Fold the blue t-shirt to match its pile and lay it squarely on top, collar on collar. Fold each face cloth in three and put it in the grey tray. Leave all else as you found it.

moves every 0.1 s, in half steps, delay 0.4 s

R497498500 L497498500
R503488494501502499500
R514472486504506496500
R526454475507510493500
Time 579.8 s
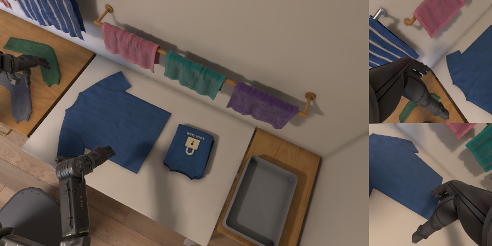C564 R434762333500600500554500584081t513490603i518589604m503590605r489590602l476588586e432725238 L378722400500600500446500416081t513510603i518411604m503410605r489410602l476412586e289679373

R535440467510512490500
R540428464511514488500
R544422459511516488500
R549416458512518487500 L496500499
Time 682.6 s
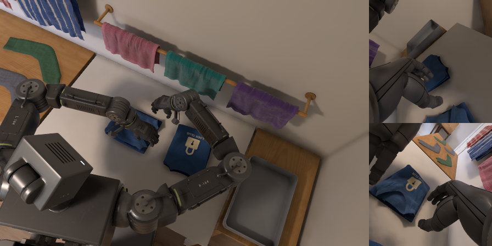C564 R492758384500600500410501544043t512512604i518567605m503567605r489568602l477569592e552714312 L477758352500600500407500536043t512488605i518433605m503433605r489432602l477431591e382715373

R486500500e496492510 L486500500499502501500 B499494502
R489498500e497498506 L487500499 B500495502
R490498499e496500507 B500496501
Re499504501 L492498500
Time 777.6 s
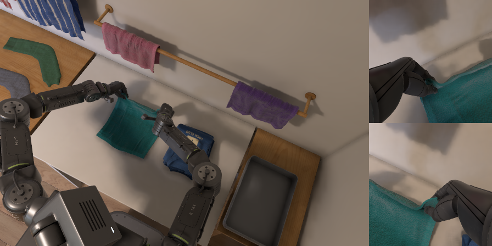C564 R489783397471592525544489589000t514539602i514550605m503539606r489539603l477540592e531721304 L449782417538592493456511411000t511466605i518458605m504458606r490461603l477429592e371714353

R507506507497500503500 L506506506
R507508507 L504506504
R506508506496500502500 L503508506497498503500
R506508506 L503508506
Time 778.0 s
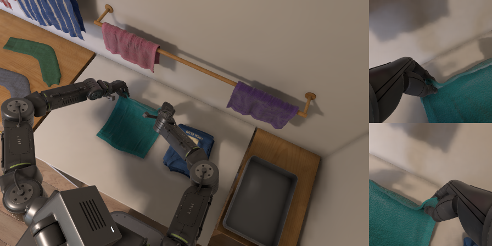C564 R490784399470593523544491589000t514539602i514550605m503539606r489539603l477540592e529721305 L450783419537593491456509411000t511466605i518458605m504458606r490461603l477429592e374715354

R507508504 L504508507497500503500
R507508504499500501500 L506508506497500503500
R506508506496500502500 L503508506
R506508506 L504508504497500503500
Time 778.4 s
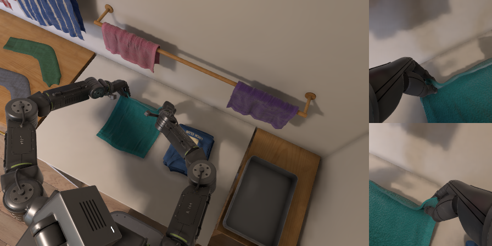C564 R491785401469593522544494590000t514539602i514550605m503539606r489539603l477540592e527721306 L451785420536593489456507411000t511466605i518458605m504458606r490461603l477429592e377716355

R506510506 L503508506
R507510504499500501500 L503508506496500502500
R506510503497502503500 L504508504
R506510503 L503508503
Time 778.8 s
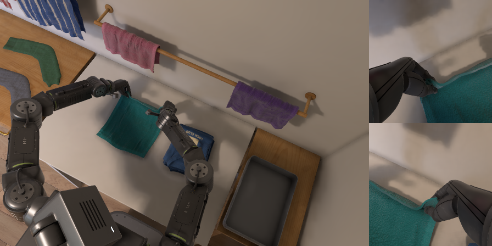C564 R492787402468593520544495590000t514539602i514550605m503539606r489539603l477540592e525722307 L452787422535593487456505410000t511466605i518458605m504458606r490461603l477429592e380718356

R506510503496500502500 L503508503499500501500
R506510503 L502508504497500503500
hold
L500502500
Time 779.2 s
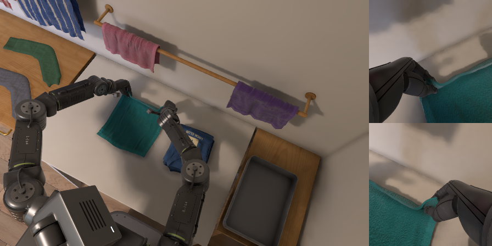C564 R493789404467593518544498590000t514539602i514550605m503539606r489539603l477540592e522724307 L453789423534593485456502410000t511466605i518458605m504458606r490461603l477429592e382720356

hold
hold
R501498496
hold
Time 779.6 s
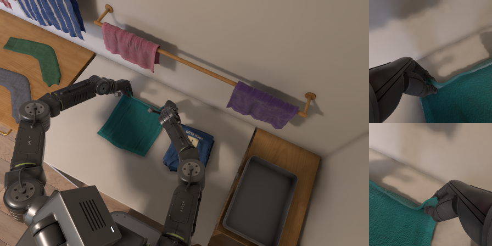C564 R493791405467593516544500590000t514539602i514550605m503539606r489539603l477540592e519725308 L453791424534593484456500410000t511466605i518458605m504458606r490461603l477429592e385722356

hold
R498488490506502497500e513504495 L496488493507500498500
R494480486511500494500e528498488 L493480487513500495500
R493474482515500493500e537492488 L490474482517498491500
R491474478518500493500e535492492 L491474478517498491500
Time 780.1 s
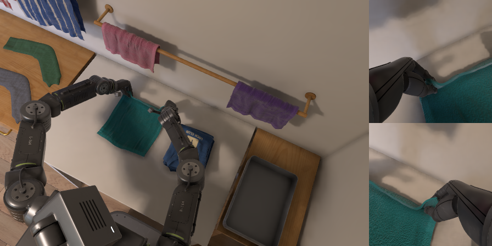C564 R493792405467593516544500590000t514539602i514550605m503539606r489539603l477540592e518726308 L453791424533593484456500410000t511466605i518458605m504458606r490461603l477429592e385722356

R491480475518500493500 L490478476517498491500
R491482475518500493500 L490482473517500491500
R490486473515500493500 L488486469517502491500
R488488472514500491500 L489488465515502493500
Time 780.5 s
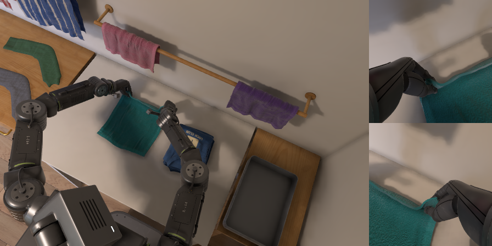C564 R492789404469593521544494590000t514539602i514550605m503539606r489539603l477540592e522725307 L452789424536593489456506410000t511466605i518458605m504458606r490461603l477429592e381720356

R488490469514500491500 L489490462517500494500
R487490468515500490500 L487490465517500494500
R487492468515502490500e513508490 L485490464518500495500
R485492466515502490500 L484492465518500495500
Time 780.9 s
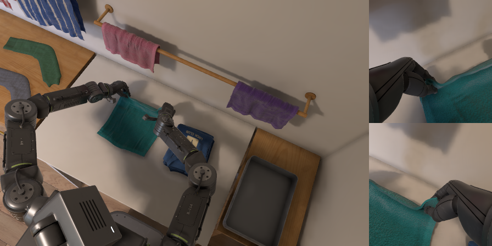C564 R490786400474591531544483588000t514539602i514550605m503539606r489539603l477540592e528725304 L451786421540591499457518411000t511466605i518458605m504458606r490461603l477429592e374717354

R485494466515500490500 L485494466517498494500
R485496466514500491500 L484496468517498494500
R487500468511500491500 L485498469515498495500
R485502469511502491500 L485500469514500497500
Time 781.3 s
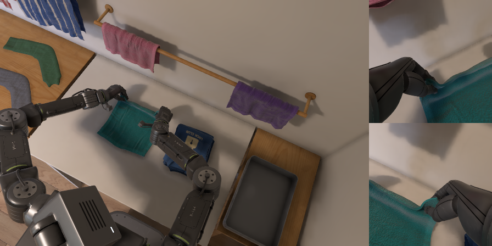C564 R488785396479590539543473586000t514539602i514550605m503539606r489539603l477540592e532727302 L449785415543590507458527414000t511466605i518458605m504458606r490461603l477429592e366724348

R487504471510502493500 L488502469513500495500
R487506471510502493500 L487506471513500495500
R488508469510502493500 L488508469513498495500
R488508469510502493500e496512496 L487510471511498497500e485528466
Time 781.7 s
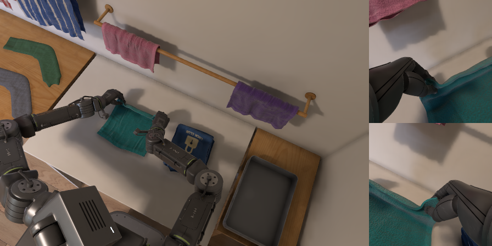C564 R486784391484587546541463583000t514539602i514550605m503539606r489539603l477540592e534729300 L446784410546587517459537417000t511466605i518458605m504458606r490461603l477429592e359731341

R488510469510500493500 L489510471511498497500
R490510473508500491500 L487510473511498497500
R488512475506500494500 L488510475
R490510476 L487510476506500500500
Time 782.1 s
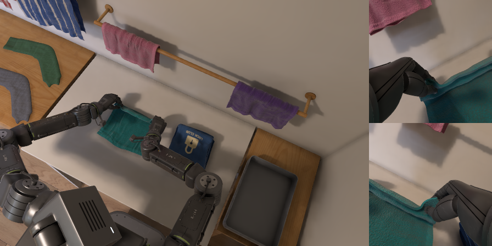C564 R483785386489585552540456580000t514539602i514550605m503539606r489539603l477540592e533732298 L444785405548585523460544419000t511466605i518458605m504458606r490461603l477429592e356737334

R490512476 L490512476
R492512476 L491514478
R491514478 L491514478
R492514479 L491514480
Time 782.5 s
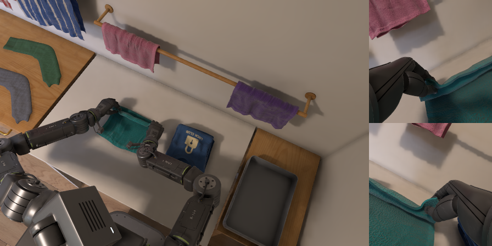C564 R481787382493583556538451578000t514539602i514550605m503539606r489539603l477540592e533735298 L442787401549582529462550422000t511466605i518458605m504458606r490461603l477429592e353741328

R495510485 L494510486
hold
L498500496
hold
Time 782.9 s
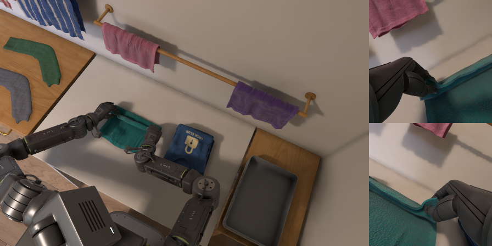C564 R479789378493583556538450578000t514539602i514550605m503539606r489539603l477540592e533737296 L440790398549582530462551423000t511466605i518458605m504458606r490461603l477429592e352744324

hold
R507482510499500501500 L507482510497500500500
R515466522497500503500e507472513 L512466522496500502500
R519458532497500503500 L518456534494500503500
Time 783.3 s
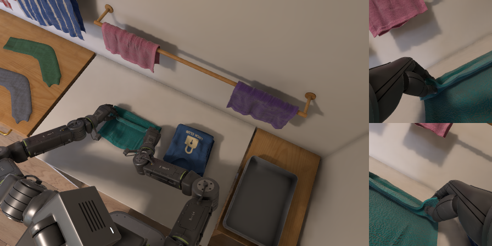C564 R479791376493583556538450578000t514539602i514550605m503539606r489539603l477540592e532738296 L439791396549582529462550423000t511466605i518458605m504458606r490461603l477429592e351745322

R522462535497500503500 L518460536494500503500
R521470536497498503500 L516468538493500502500
R522480538496498504500 L518478539493502502500
R522492541496500504500 L521490542493502502500
R526502545493500504500e488486513 L524500545493500504500
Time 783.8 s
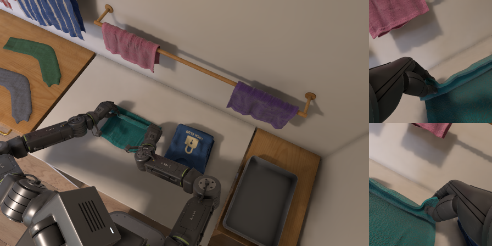C564 R480788379492583555539452578000t514539602i514550605m503539606r489539603l477540592e533735297 L440788398549583528462549422000t511466605i518458605m504458606r490461603l477429592e352741327

R528510549493500504500e482488516 L525510549493500504500
R528516549492500503500 L526514550493500504500
R523516542492500503500 L522516543493500504500
R518512528492500503500 L516510532493500504500
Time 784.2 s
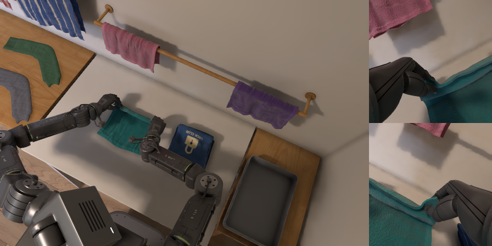C564 R483783387490584553539455580000t514539602i514550605m503539606r489539603l477540592e534732299 L444783406548585524461545420000t511466605i518458605m504458606r490461603l477429592e356736335

R509506511499500501500 L507506513499500501500
R501502496503502497500 L498500496506498500500
R494502483508502494500 L493500482510498498500
R490500473510502493500 L488498475511498497500
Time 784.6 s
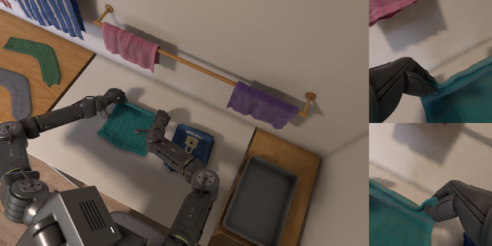C564 R488786395488587548540460582000t514539602i514550605m503539606r489539603l477540592e530730301 L448786415546587519460540418000t511466605i518458605m504458606r490461603l477429592e363733342

R488500469510500493500 L487500471511500497500
R488500469510500493500 L487500471511500497500
R488502469507500496500e503508494 L487500471508500497500
R487504471506500497500e501506496 L485502472507498498500
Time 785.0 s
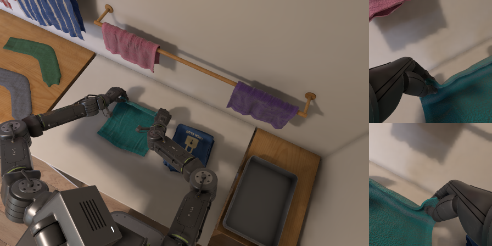C564 R488787396489587549541459582000t514539602i514550605m503539606r489539603l477540592e529731301 L449787416546587520460541418000t511466605i518458605m504458606r490461603l477429592e365735342

R487506471504500498500e501508496 L487506471
R488512469504500498500e501514493 L485512469504500498500
R488516469504500498500e500516492 L485516469504500498500
R488518469 L485516469504500498500
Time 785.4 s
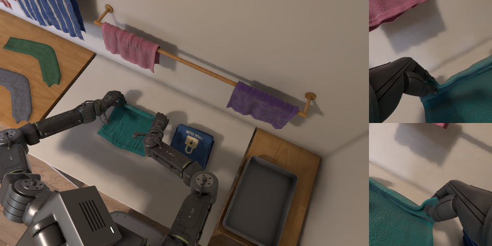C564 R486787392492584553539453579000t514539602i514550605m503539606r489539603l477540592e531733300 L447787411547584526461546420000t511466605i518458605m504458606r490461603l477429592e361740336

R491512478 L488512478
hold
hold
hold
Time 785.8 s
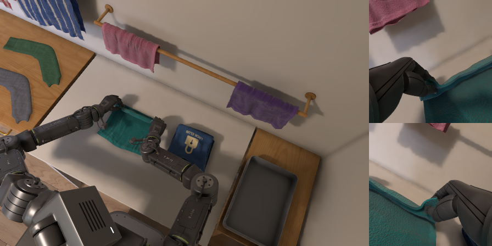C564 R484789387493583556538451578000t514539602i514550605m503539606r489539603l477540592e531735298 L444789406548583528462549421000t511466605i518458605m504458606r490461603l477429592e358743331

hold
R501498496496502499500t502520489i502484493m502492494 L503496497497500503500t506468483i497518491m500510494r499499500l500502500
R500496494492502500500t501510496i503489496m501498497r500504500l500503500 L503494497494500506500t504479491i498511495m499505496r499498500l499511501
R500494494487504502500t499492501i502500499m501510499r500510500l499510500 L501494496492498509500t502498498i499495500m500494499r500491500l500514500
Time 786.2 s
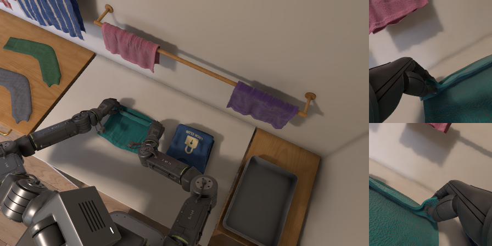C564 R482791385493582556538450578000t514539602i514550605m503539606r489539603l477540592e531737298 L443791404548583529462549422000t511466605i518458605m504458606r490461603l477429592e357745328

R500494494484504502500t498491503i502497500m501508500r500508500l500508500 L500496494490498510500t502499499i499498500m501498499r500495500l500519500e496462530
R498496493482504502500t496484503i501502500m501513500r500508500l500509500 L500496492488498513500t503505499i499491500m501494499r500491500l501509499
R496496493479502502500i501501500m501507500r500505500 L498496490486498514500t502503500i499497499m501497499r500497500l501506499
R494496492479502502500t499490501i500507500m500508500r500507500l499509500 L497496489485498516500t502509500i500491499m501492500r500493499l501496499
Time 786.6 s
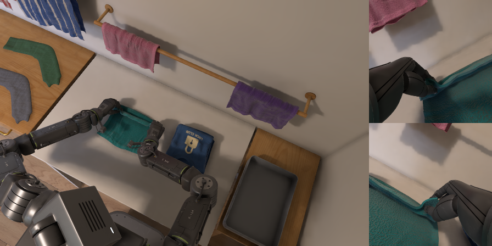C564 R482791384493584554539453579000t515540602i517551606m502540606r489541602l477542592e531736298 L443791404546584527461547421000t510466605i518458605m502458606r489460603l476436593e357744329

R494496489477502503500t500499500i500502500m500501500r500504500l500504500 L495496487483498517500t500503500i500497500m500497500r500497500l500498500
R494498486477502503500t501496500i500506500m500505500r500508500l501507500e495480511 L497498486483498517500t500507500i500494500m500493500r500492500l500493500
R494498486476502502500t501500500i500502500m500501500r500503500l501502499 L495498485483498517500t499503500i500498500m500497500r500496500l500496500
R494498486476502502500t500494500i500507500m500506500r500507500l501507499 L495498485485498519500t500508500i500493500m500492500r500492500l500492500
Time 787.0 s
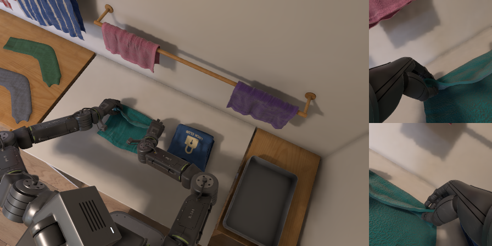C564 R482791383494590544541462583015t512525605i518551605m504553605r489550602l476552592e531734299 L442791403540589522459538417006t513470604i517451605m504451605r489452603l477449592e356737334

R494498486477502500500t500499500i500501500m500501500r500501500l500501500 L494498483485498519500t500503500i500498500m500498500r500497500l500497500
R493498485480502500500t500495500i500505500m500505500r500506500l500506500 L495498482488498516500t500507500i500493500m500493500r500493500l500493500
R491500480483502500500t500499500i500501500m500501500r500501500l500501500 L494498480489500514500t500502500i500498500m500498500r500498500l500498500
R490500479486502500500t500496500i500504500m500504500r500504500l500504500 L492500479492500511500t500505500i500495500m500495500r500495500l500496500
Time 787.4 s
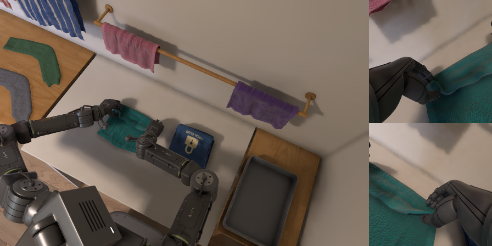C564 R481791381493595531543475587022t513522605i518557605m503557605r489557602l477559592e530731301 L441791400530594513457526413019t513476604i517445605m504445605r489445602l477443592e356732338

R490500479487500499500t500499500i500501500m500501500r500501500l500501500 L491500478492500511500t500503500i500498500m500498500r500498500
R490500479487500499500t500497500i500503500m500503500r500503500l500503500 L491500478492500511500t500503500i500497500m500497500r500497500l500497500
R490500476487500499500t500499500i500501500m500501500r500501500l500501500 L492500476492500511500t500502500i500498500r500498500l500498500
R490500476487500499500t500497500i500502500m500502500r500502500l500502500 L491500475495500511500l500498500
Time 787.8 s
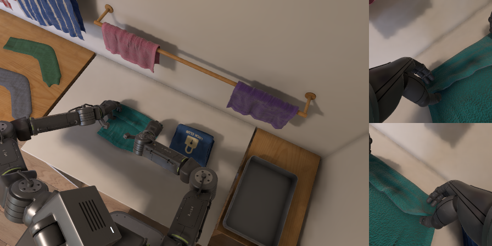C564 R479791378493598520544485589030t513518605i518561606m503561605r489562602l477563592e529729302 L440791398521598506456515411030t513482604i517439605m504439605r489439602l477437592e357729339

R490500476487500499500t500498500l500501500 L491500475495500511500t500502500i500498500m500499500r500498500
R490500476487502499500t500498500i500502500m500502500r500502500l500502500e492490509 L491498475493500513500i500499500
R488500475487502499500l500501500e493490507 L491498475492498511500m500499500
R488498475489500497500 L491498475495498509500
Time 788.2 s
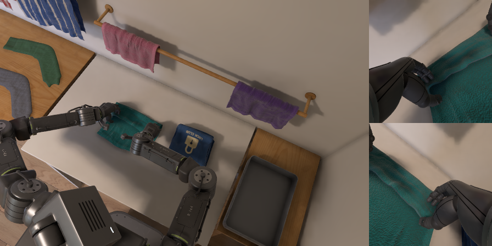C564 R478791375493599514544491589035t512516605i518563606m503563605r489564602l477566592e528729303 L438791394515599502455508411036t512485604i517436605m504436605r489436602l477434592e356728340

R488498475491500497500 L490498473499500507500
R488498475494500497500 L490500473500500506500
R487498473496500499500e494490506 L490498473500500506500
R488498472496500499500e495484509 L490498473500500506500
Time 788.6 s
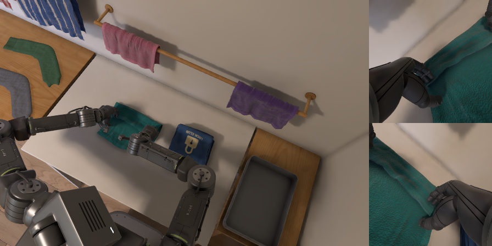C564 R475792370494600505545498589039t512514605i518565606m503565606r489566602l477567592e527728304 L436791390507600498456501410039t512487604i517435605m504435605r489434602l477433592e356727340

R490498473496500496500e493480510 L490498473500500506500
R488498475496500496500e490482510 L490500473500500506500
R490500476496500496500e490482510 L490498473500500506500
R490500476e490480510 L491498475
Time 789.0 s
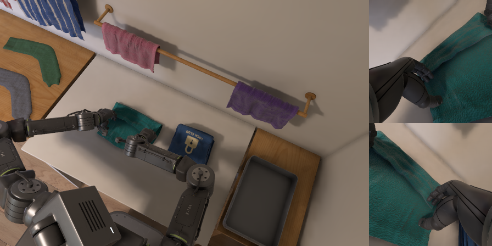C564 R473792366496600501545501590039t512514605i518565606m503566606r489566602l477567592e527727304 L434791385504600497456499410039t512487604i517435605m504435605r489434602l477433592e354726339

R491498478496500499500e490480510 L491498478499500504500
R492494479497500497500e492480509 L491496480500500503500
R493490482e492478509 L490492482
R494484480501500499500e495474509 L491484483
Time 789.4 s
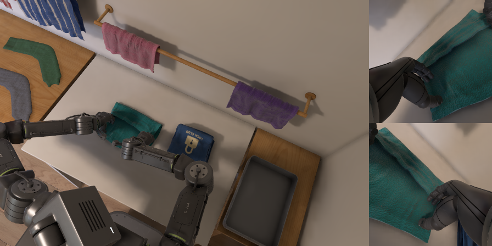C564 R471792362498600499545502590039t512514605i518565606m503566606r489566602l477567592e526724306 L432791381501600497456498410039t512487604i517435605m504435605r489434602l477433592e353725338

R495476482e497466509 L491476483503502500500
R495470482e496458510 L490468485
R497462483501500499500e496448510 L488462486
R497456483e497440509 L487456488501500499500
